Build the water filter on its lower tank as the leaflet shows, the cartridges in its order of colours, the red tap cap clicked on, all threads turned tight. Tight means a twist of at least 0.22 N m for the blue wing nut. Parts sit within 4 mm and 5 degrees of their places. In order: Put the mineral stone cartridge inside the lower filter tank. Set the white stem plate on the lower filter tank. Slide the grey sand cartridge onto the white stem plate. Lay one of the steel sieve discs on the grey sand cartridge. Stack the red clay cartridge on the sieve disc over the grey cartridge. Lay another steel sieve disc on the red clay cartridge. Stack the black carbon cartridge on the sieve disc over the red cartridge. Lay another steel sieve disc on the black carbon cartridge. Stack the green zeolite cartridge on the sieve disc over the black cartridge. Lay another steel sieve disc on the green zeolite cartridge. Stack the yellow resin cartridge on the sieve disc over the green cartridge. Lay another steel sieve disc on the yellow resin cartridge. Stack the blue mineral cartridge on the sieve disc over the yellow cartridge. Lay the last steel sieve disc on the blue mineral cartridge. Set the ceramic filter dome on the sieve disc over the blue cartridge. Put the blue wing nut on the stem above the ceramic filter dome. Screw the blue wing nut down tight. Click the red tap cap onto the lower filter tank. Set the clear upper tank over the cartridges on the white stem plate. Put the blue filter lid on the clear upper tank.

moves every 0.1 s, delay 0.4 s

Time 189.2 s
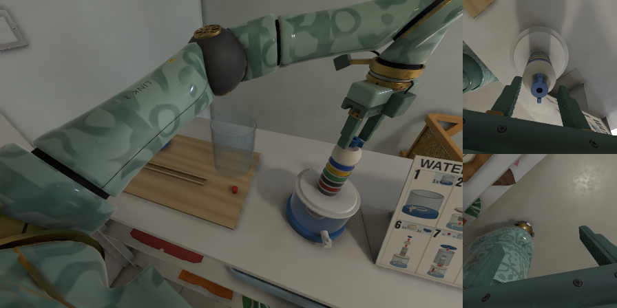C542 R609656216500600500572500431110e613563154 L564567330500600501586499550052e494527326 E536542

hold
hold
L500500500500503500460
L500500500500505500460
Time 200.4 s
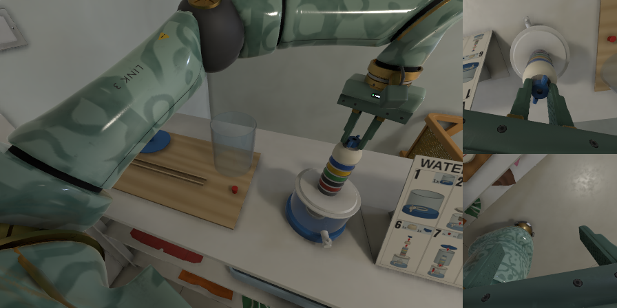C542 R609656216500600500572500431110e613563154 L564568330501600500425501566023e492517324 E536542

L500499500500458500500
L500499499500449500500
L499499500500448500500
L499499500500448500500
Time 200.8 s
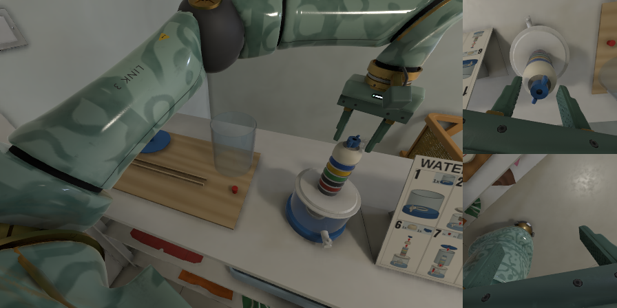C542 R609656216500600500572500431110e613563154 L564568330500600500414501552052e493517324 E536542

L500499500500447499500
L500500500500448499500
L500500500500448500500e500507503
L500499500500448500500
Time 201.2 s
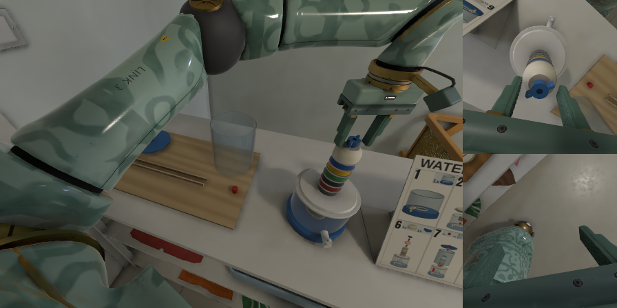C542 R609656216500600500572500431110e613563154 L564568330500600499403500477052e493517324 E536542

L500500500500447500500
L499500499500447500500
L499499499500448500500
L499499500500448500500
